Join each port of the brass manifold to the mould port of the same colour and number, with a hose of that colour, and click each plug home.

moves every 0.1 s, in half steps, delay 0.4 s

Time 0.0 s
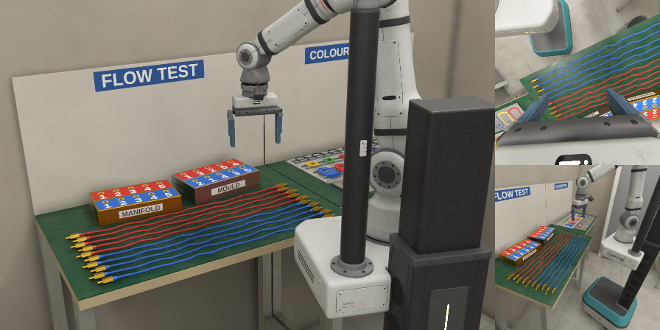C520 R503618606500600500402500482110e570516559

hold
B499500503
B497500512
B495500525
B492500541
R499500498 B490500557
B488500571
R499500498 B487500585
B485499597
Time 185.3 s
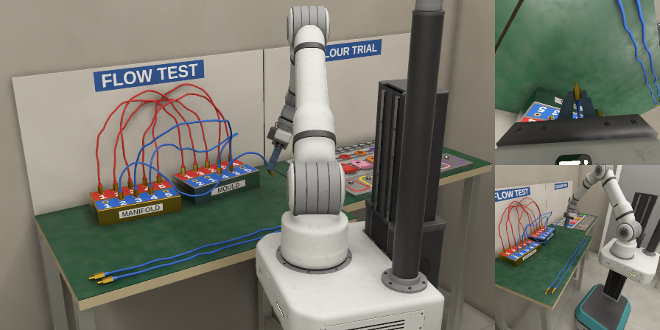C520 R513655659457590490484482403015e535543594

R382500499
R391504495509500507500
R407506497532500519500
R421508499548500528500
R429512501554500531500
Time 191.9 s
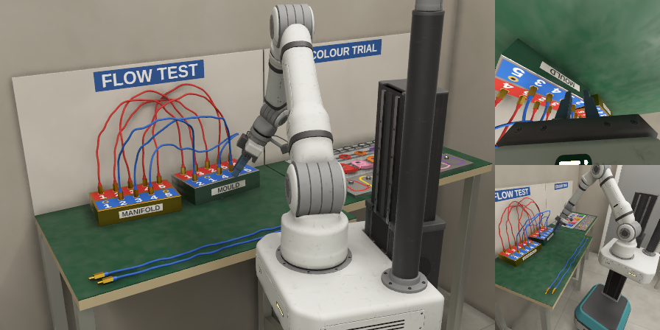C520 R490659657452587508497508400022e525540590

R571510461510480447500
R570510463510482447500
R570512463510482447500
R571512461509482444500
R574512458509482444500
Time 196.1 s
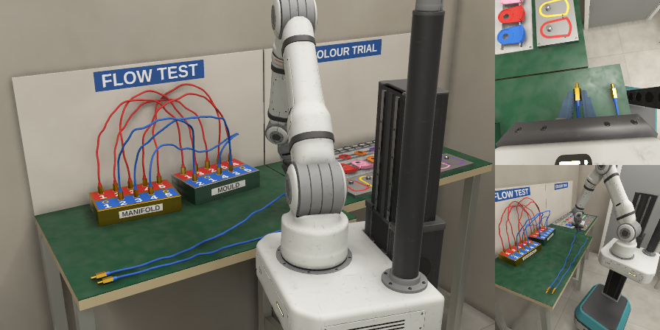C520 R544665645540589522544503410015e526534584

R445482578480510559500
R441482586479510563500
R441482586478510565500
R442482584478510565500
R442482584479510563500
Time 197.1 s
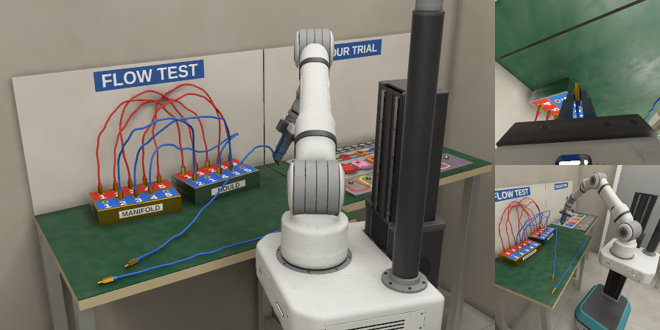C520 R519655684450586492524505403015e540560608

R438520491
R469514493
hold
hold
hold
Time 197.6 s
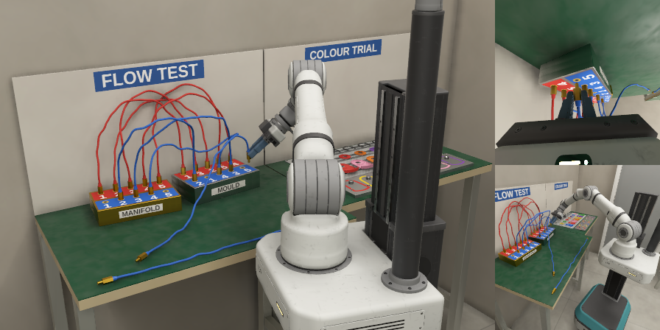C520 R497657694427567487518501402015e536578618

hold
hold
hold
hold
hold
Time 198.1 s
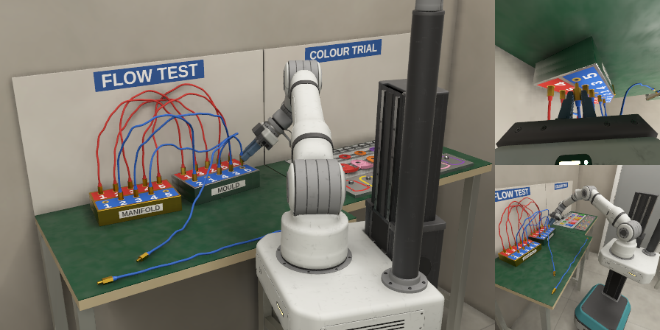C520 R493659693427567487518500402015e534578618

hold
hold
hold
hold
hold
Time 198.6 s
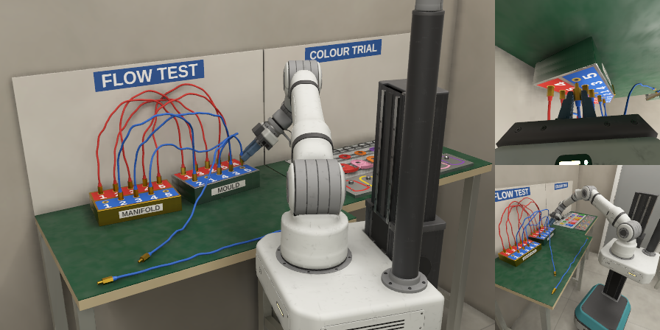C520 R493659693427567487518500402015e534578618

R502504501499500504500
R502508501496500505500
R502510501
R500510500
R500510500
R500512500
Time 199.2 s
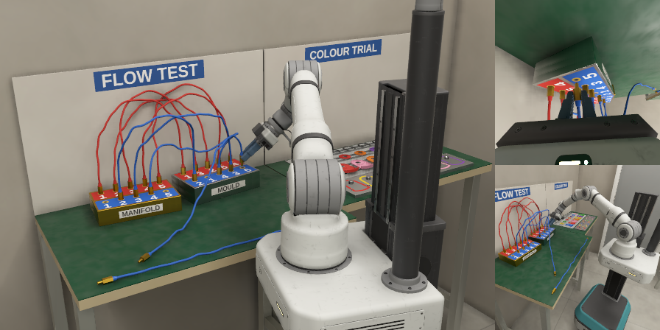C520 R493659693426566487518500402015e534579618

R500516500501500498500
R499522498501500496500
R498528499
R498530499499500496500
R500536500
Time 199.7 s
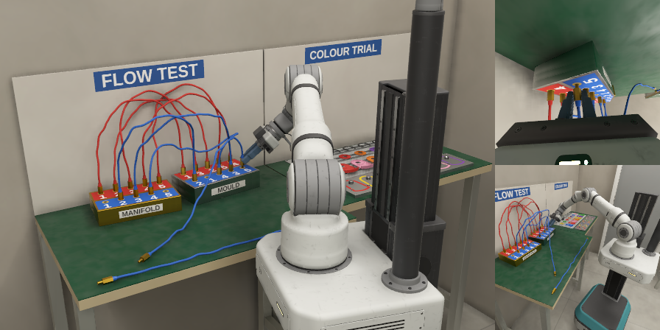C520 R493661693425565486518500402015e534581619

R500538500500502494500
R498534499
R496536499
hold
R498534499
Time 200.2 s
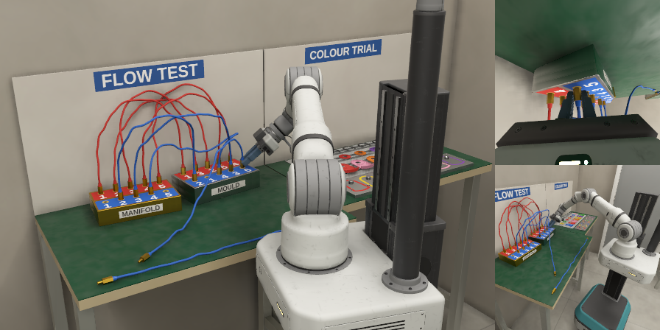C520 R493663693425565486518500402015e534583620

R500516500499500496500
R500498500498500499500
R500494500
hold
hold
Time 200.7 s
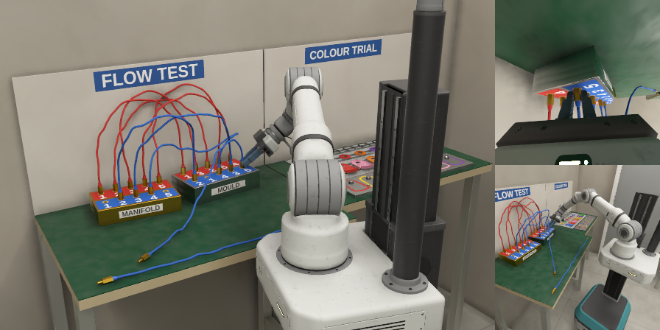C520 R493664693425565487518501402015e534583619

R501494498500500500510
R501494498500500500507
hold
hold
R501502502
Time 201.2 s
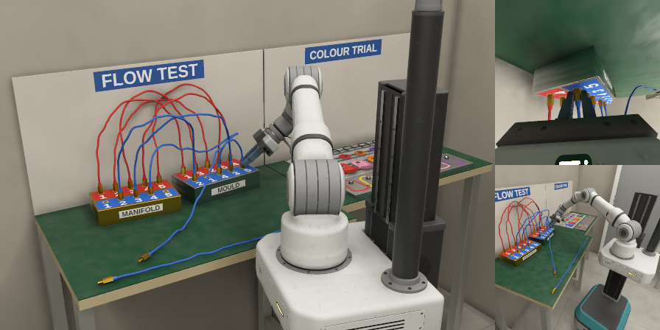C520 R493664693425565487518500402015e534582619

R504502501
R518498503
R540492507
R568482508
R593474507496502499500
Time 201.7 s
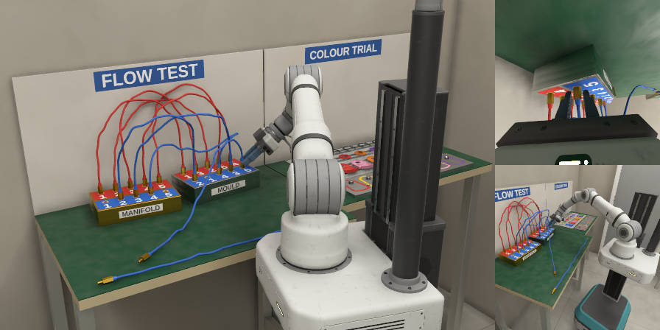C520 R494663693425565487518500402022e534582619

R588468483491508495500
R561466438484518489500
R525464401476526481500
R505466383469534477500
R491470381464538473500
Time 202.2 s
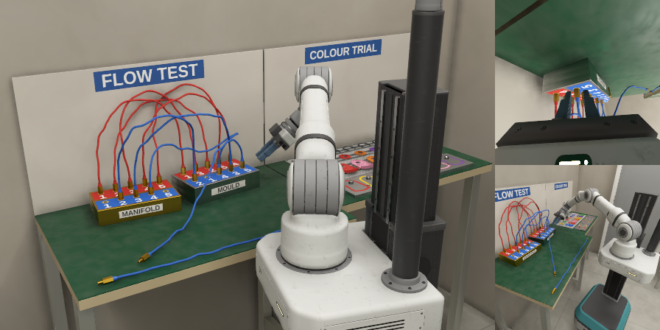C520 R509659694426565486516498401022e541583619

R483472381460540472500
R475474381460540470500
R468476383460542470500
R459478385460542472500
R450482387458542472500
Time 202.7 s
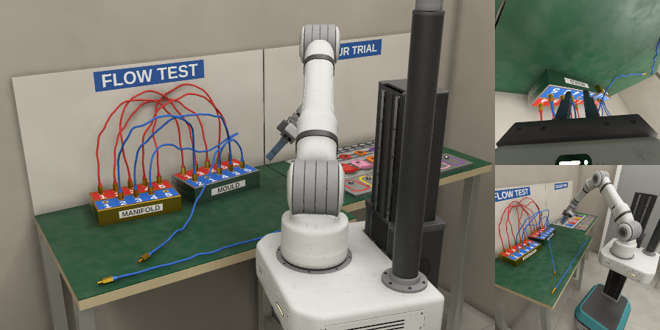C520 R514650668435575489486473405022e543554603

R441486390458542472500
R432488394458542472500
R426490399460542472500
R420494406460542472500
R413498410460542472500
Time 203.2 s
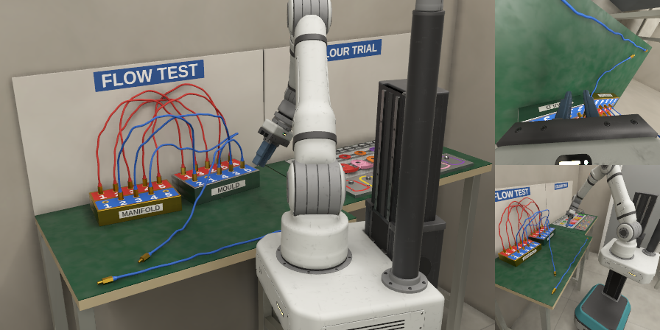C520 R503645638449584482444452433022e533534583

R410502413458542472500
R407510416458542472500
R406518420458544472500
R403526424458544472500
R404534426460544472500
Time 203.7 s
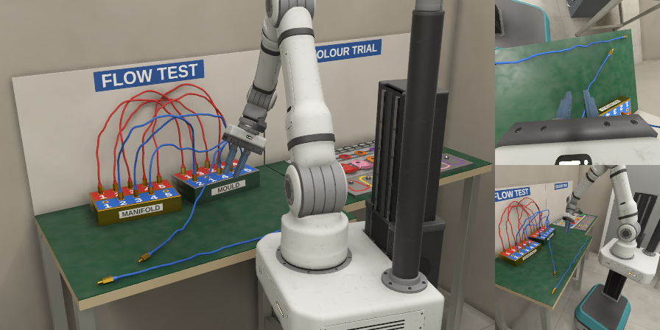C520 R483644613462587468414454478022e522526570

R405544430462542473500
R406554435463540475500
R412560443468534481500
R419564449478524488500
R433558459489512493500
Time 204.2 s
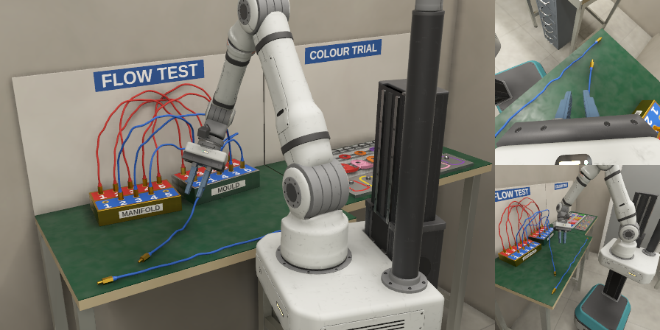C520 R459650593468581451406479527022e507529570

R448548471495506496500
R469532483
R487516494
hold
hold
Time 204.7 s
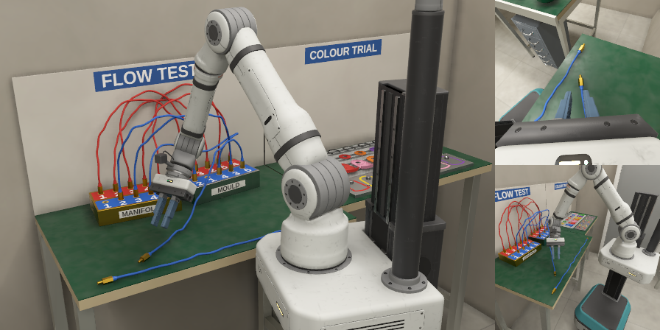C520 R438665579468575442413500549022e489541576

R493508488
R485520473501498502500
R480530466501496502500
R482532468
R489534478
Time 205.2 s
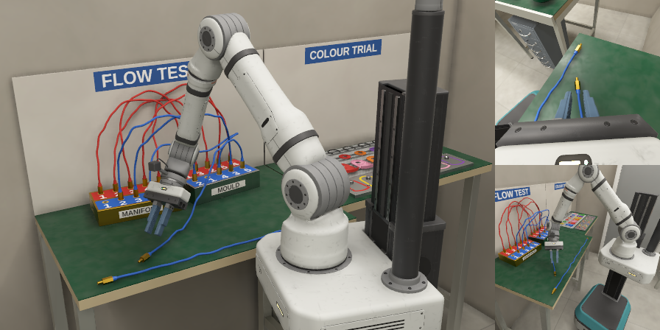C520 R435668578467574442413500550022e485544577

R495534488
R499532496
R500524500
R500514500
hold
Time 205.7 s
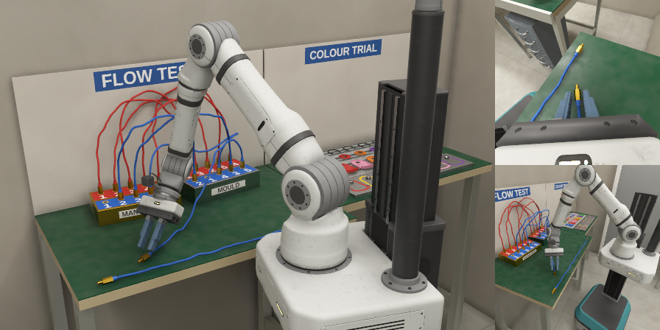C520 R431676571467574442412499548022e479548577

hold
R500500500500498500479
hold
R500500500500500500500
hold
hold
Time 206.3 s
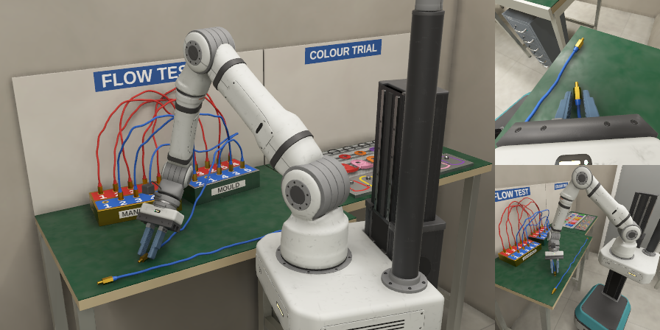C520 R431680570467574442413499548022e476552579

hold
R499496502
R498478508
R493456517504498499500
R486436529521496491500
R480428542536490483500
R473436555547486473500
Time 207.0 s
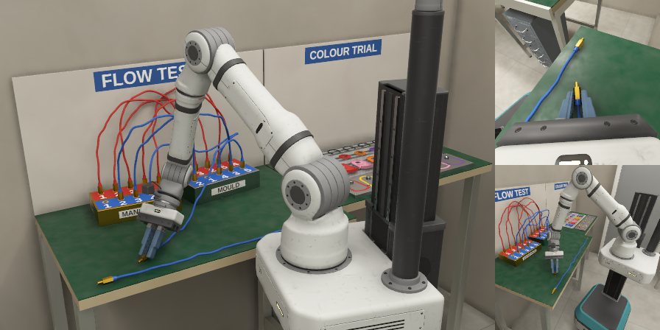C520 R431680571467574442412499548015e476552579

R469452568550482470500
R467464574552480469500
R471470577552478469500
R476474580552476469500
R482478582552474469500
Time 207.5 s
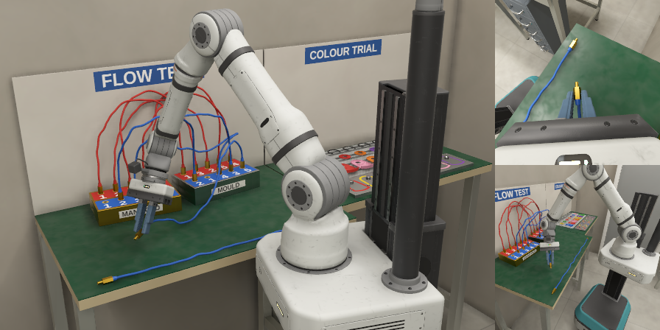C520 R428665579480588458409499542015e481540567

R490482582550472470500
R501486581550470470500
R512488586545468471500
R523492591538468473500
R539496600520478481500
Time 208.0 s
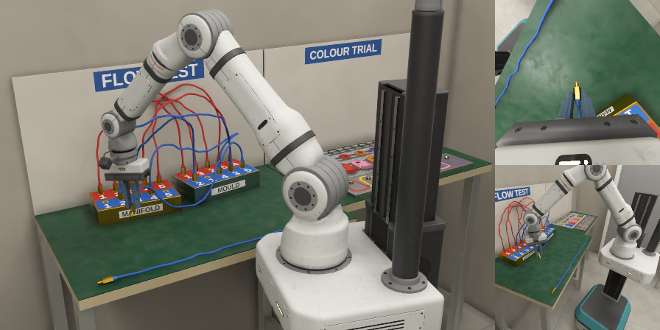C520 R421657600511599502404510525015e475541560

R552502605507490489500
R551506601519498505500
R540508588540500519500
R528512572552500529500
R521518566552500531500
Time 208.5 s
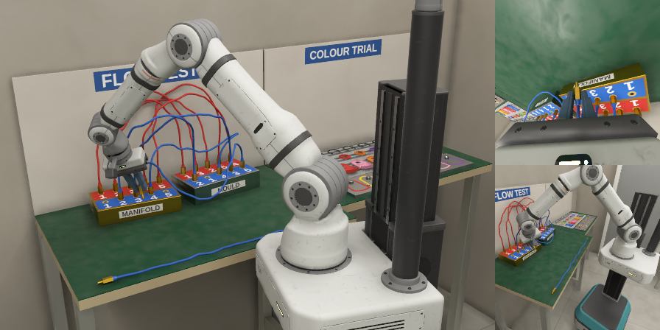C520 R424654623527588539404527507015e470546562

R513522558537500523500
R508522548523498515500
R504514530
R503506511
hold
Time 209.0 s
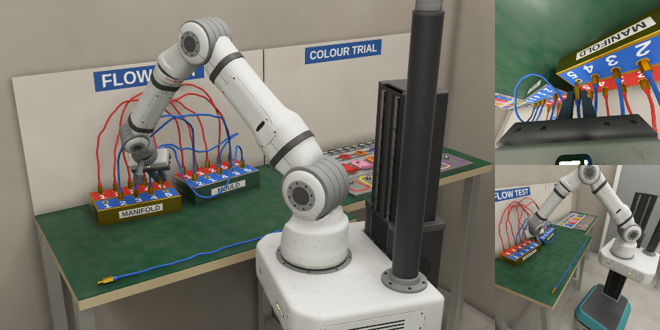C520 R434656646514573566401508512015e475546568

hold
hold
hold
hold
hold
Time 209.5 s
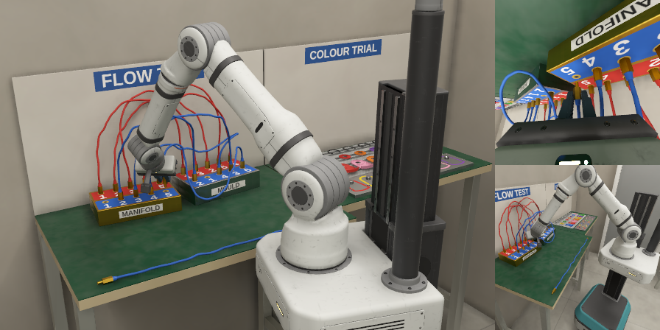C520 R435659653509567574401501512015e474548572

hold
hold
hold
R500510500504500501500
R500518500506500502500
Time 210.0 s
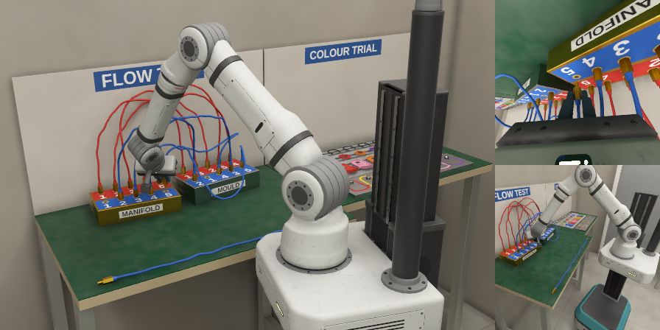C520 R435659653509567574401501512015e474548572

R500518500
R502512501
R502510501
R500514500
R500518500498500499500
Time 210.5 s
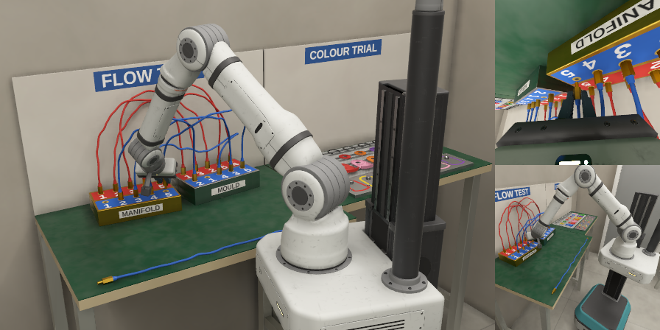C520 R435661653509566575401500512015e473550572

R502522501496500501500
R501528502
R501530502
R502536501494500498500
R502540501
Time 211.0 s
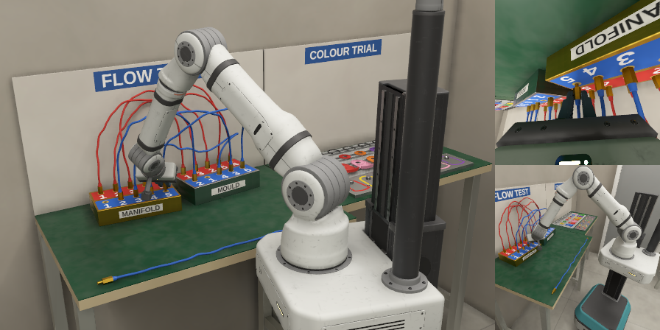C520 R435663653509565576401500512015e472552573

R501540502492500500500
R501534502
hold
R501532502
R502516501494500498500
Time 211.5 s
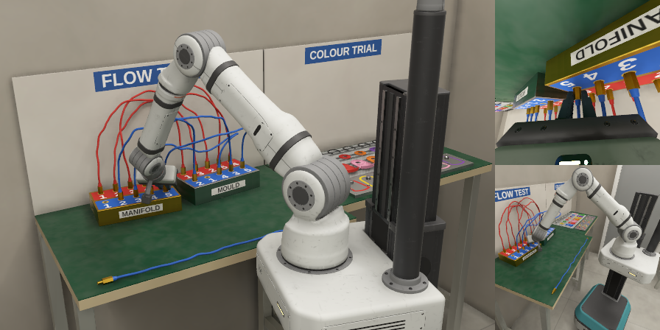C520 R435666653509565576401499512015e471553574

R502498501496500499500
R502494501
R502494501498500499500
hold
hold
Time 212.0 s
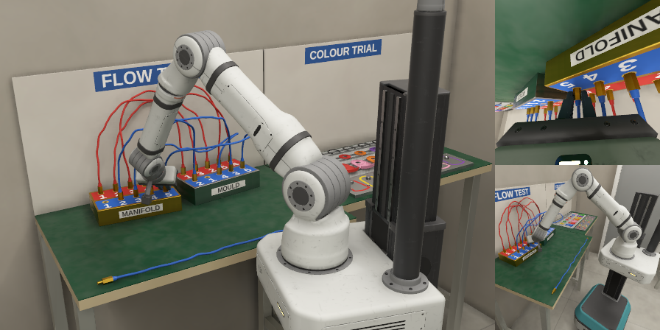C520 R435666653509564576401499512015e471553574

hold
hold
hold
R502494499502500499510
R502494499502500499507
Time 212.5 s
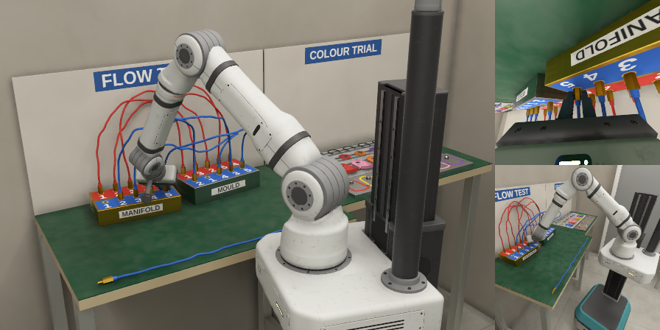C520 R435666653509566575401499512015e471553574

hold
hold
hold
hold
R499500496
R496494476
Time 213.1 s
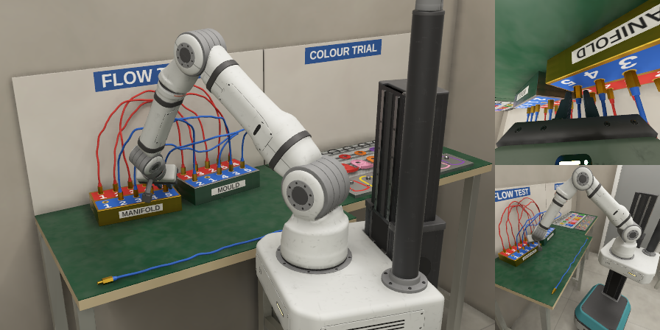C520 R435665653509565575401500512022e471552574

R493488450
R491480419495502503500
R489476397490506508500
R488482385475514516500
R485490382460522526500
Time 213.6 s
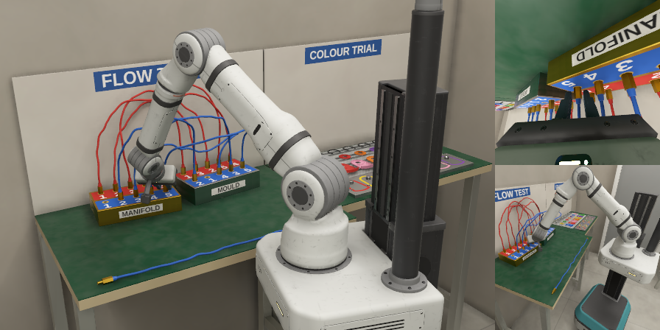C520 R434664649509565575401500512022e471552572

R484498386447528533500
R485506390444530537500
R482508398446528537500
R485508403449526534500
R487506411452524532500
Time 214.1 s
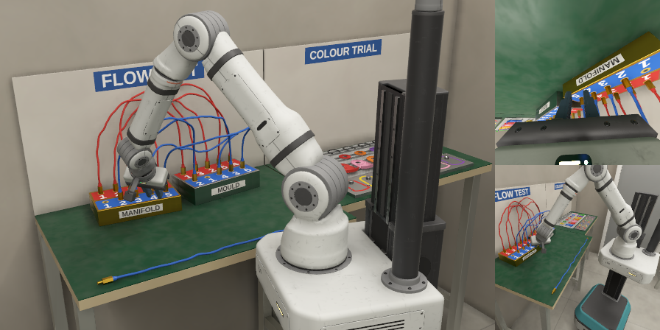C520 R431660622506580559404490525022e474541559

R489508420455524529500
R489506426460522526500
R490506429462520525500
R491506433462520525500
R491506435462520525500
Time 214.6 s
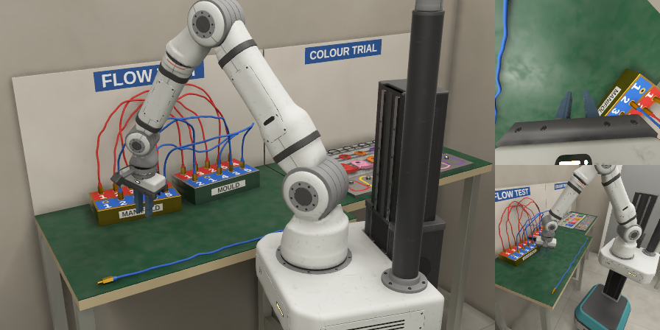C520 R427662596488598519418480553022e482533555

R491506433462520525500
R493508428462520525500
R492508425460520526500
R490508416462520527500
R488510408464520525500
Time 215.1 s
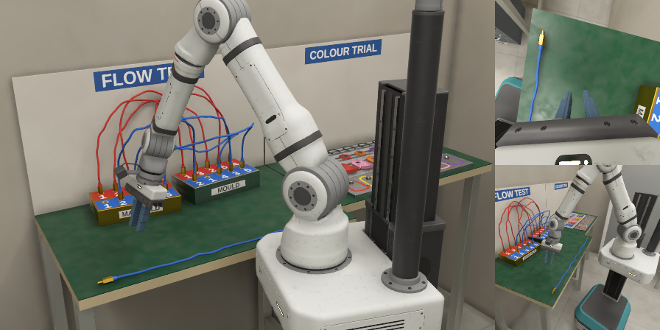C520 R425664578467594490434485573022e485532555

R491510412474516518500
R492510431487508509500
R495506457
hold
hold
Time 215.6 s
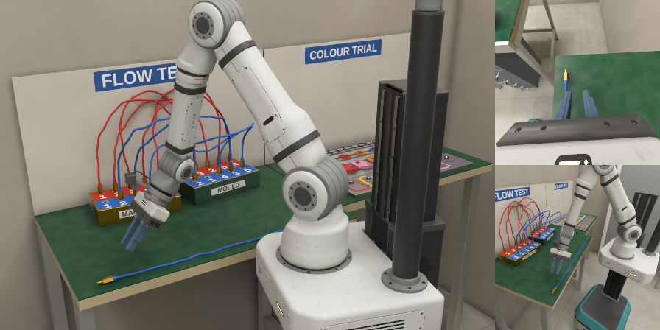C520 R422667556444577469450498587022e482534557

hold
R486510492
R473520484
R464528480
R466532480498500501500
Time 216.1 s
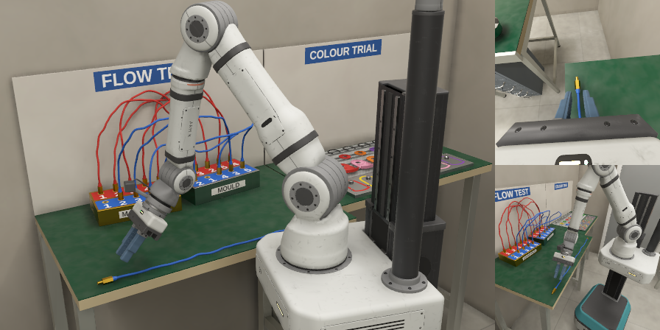C520 R421668548442575468452500587022e479535554

R475534485
R488536492
R497532497
R500524500
R500514500
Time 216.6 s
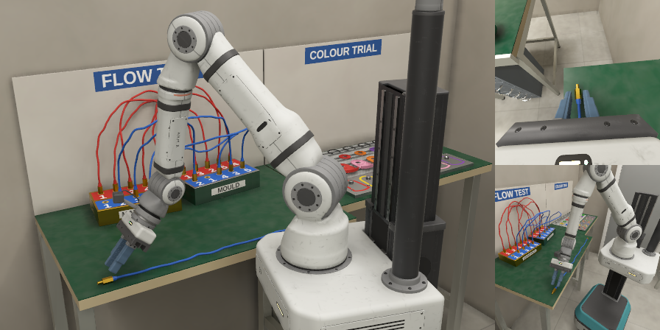C520 R414674544441574467451501587022e471540553

hold
hold
R500500500500500500479
hold
hold
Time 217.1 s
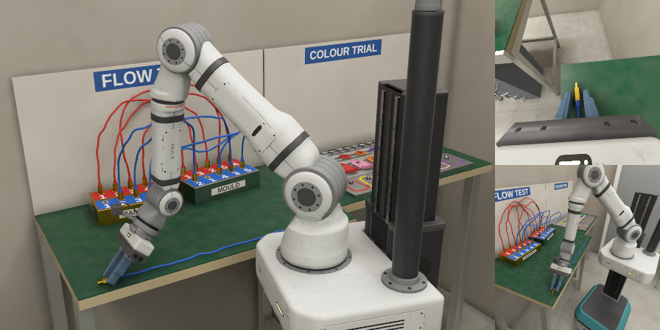C520 R413680544441574467452501588022e465547554

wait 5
R499498502
R497484512
R491466525502498499500
R485446541508496492500
R479438554515496483500
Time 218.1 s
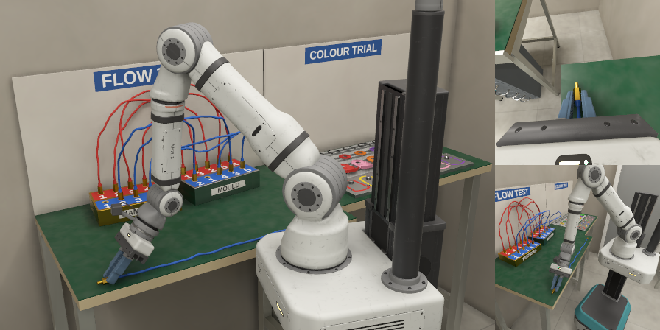C520 R413680544441574467452500588015e465547554

R476448558518494478500
R477466554521494477500
R478476550523494475500
R478478550523494475500
R477484552523492475500
